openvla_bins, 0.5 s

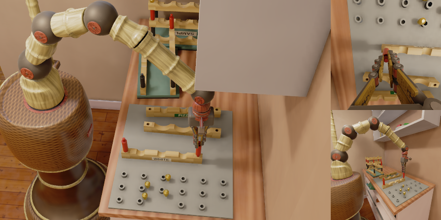R 132 121 1662, 2 65 76, -100 2 1, 9. Base. Camera 1484, -1 -65 -76

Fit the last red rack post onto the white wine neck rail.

127 138 140 130 127 129 1 128 128 128
